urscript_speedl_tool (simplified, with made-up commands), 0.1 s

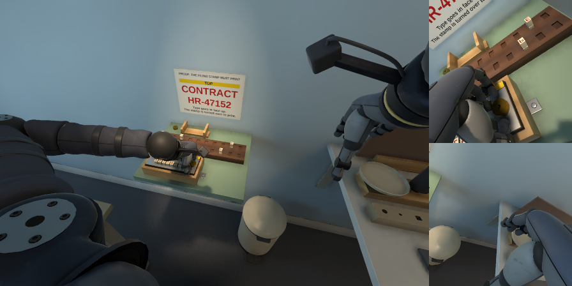R 227 224 217, 0 100 0, 52 0 85, 96, tips 15 -12 123, 21 106 124, 4 106 125, -13 107 122, -28 104 102. L -82 500 408, 6 100 -2, -22 -1 -98, 22, tips 16 -21 107, 17 -72 108, 7 -45 68, -10 -42 59, -22 -41 54. Camera 1352, 0 69 73, 100 0 0

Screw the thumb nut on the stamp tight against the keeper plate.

right: speedl(in_tool([0.000, 0.000, 0.000, 0.00, 0.00, 0.00]), a=5)
right: rq_move(0)
right: set_thumb([0.000, 0.000, 0.000])
right: set_index([0.000, 0.000, 0.000])
right: set_middle([0.000, 0.000, 0.000])
right: set_ring([0.000, 0.000, 0.000])
right: set_little([0.000, 0.000, 0.000])
left: speedl(in_tool([-0.001, -0.004, -0.006, 0.03, -0.18, 0.00]), a=5)
left: rq_move(198)
left: set_thumb([0.000, 0.000, 0.000])
left: set_index([0.000, 0.000, 0.000])
left: set_middle([0.000, 0.002, 0.015])
left: set_ring([0.000, 0.000, 0.000])
left: set_little([0.000, 0.000, 0.000])
